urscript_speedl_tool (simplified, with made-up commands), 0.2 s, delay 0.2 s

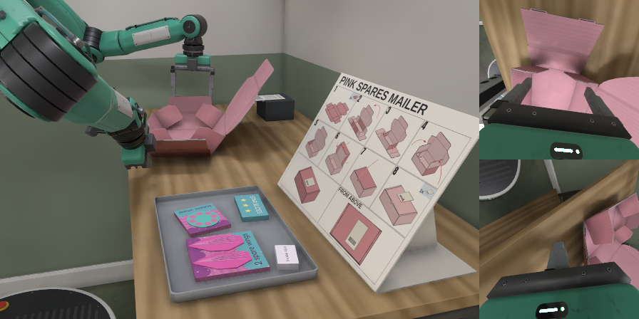R -238 402 1018, 8 76 65, -3 -65 76, 0. L -157 305 1406, -6 100 -1, 100 7 3, 110. Base. Camera 436, 0 36 93, 100 0 0

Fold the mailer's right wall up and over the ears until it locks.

right: speedl(in_tool([-0.121, 0.000, 0.017, 0.00, 0.00, 0.00]), a=5)
right: rq_move(254)
left: speedl(in_tool([0.001, 0.000, -0.002, 0.00, 0.00, 0.00]), a=5)
left: rq_move(0)
set_base([0.000, 0.000, 0.00])
